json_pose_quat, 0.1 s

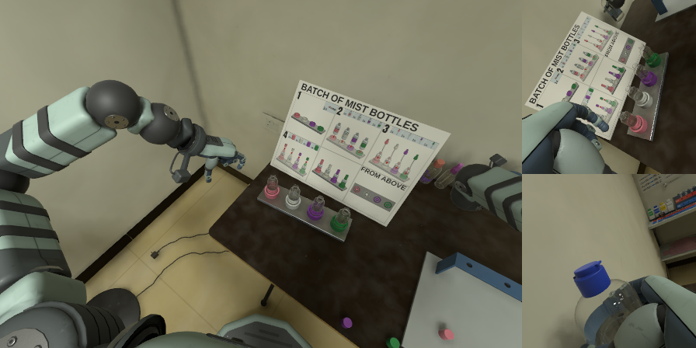R 636 -558 159, 87 -43 -24, -44 -90 0, 46, tips 13 9 104, 17 68 104, 3 69 105, -10 72 102. L 446 176 212, 0 1 -100, -64 77 0, 48, tips 12 4 104, 13 -75 100, 5 -37 63, -8 -34 55. Base. Head 13 52. Camera 129 16 650, 60 14 -79, 22 -97 0
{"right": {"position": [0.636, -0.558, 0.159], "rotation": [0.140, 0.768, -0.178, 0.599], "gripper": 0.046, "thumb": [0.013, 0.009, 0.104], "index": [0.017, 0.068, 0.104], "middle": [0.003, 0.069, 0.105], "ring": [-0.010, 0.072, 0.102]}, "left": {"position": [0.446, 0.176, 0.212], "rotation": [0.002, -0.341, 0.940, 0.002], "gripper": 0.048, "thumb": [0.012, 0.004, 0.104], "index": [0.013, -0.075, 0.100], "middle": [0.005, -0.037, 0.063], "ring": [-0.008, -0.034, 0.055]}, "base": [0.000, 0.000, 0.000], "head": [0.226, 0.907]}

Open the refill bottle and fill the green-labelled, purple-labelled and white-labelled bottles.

{"right": {"position": [0.615, -0.517, 0.189], "rotation": [0.102, 0.781, -0.132, 0.602], "gripper": 0.032, "thumb": [0.015, 0.040, 0.097], "index": [0.017, 0.049, 0.102], "middle": [0.004, 0.056, 0.102], "ring": [-0.010, 0.066, 0.101]}, "left": {"position": [0.446, 0.177, 0.212], "gripper": 0.034, "thumb": [0.012, -0.007, 0.094], "index": [0.013, -0.066, 0.092], "middle": [0.006, -0.036, 0.063]}}
